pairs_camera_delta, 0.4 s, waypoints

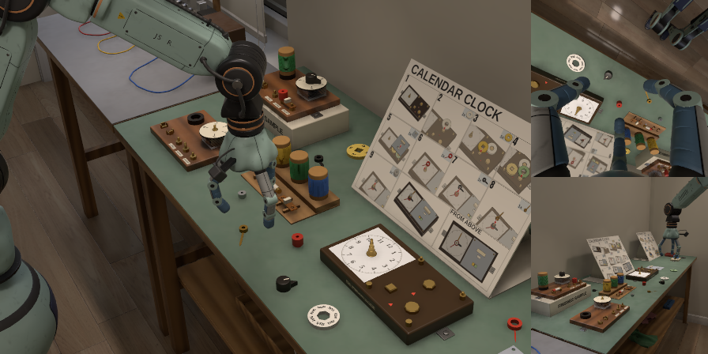R -22 46 1345, 6 83 56, -49 -46 74, 83, tips 0 -55 147, 40 23 147, -40 23 147. Camera 979, -6 -83 -56

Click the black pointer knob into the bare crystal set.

position x=+23 y=+40 z=+27 rotation rx=+0.1 ry=-0.5 rz=-0.6 grip=-32 thumb thumb_x=+0 thumb_y=+17 thumb_z=+0 index index_x=-15 index_y=-9 index_z=+0 middle middle_x=+15 middle_y=-9 middle_z=+0
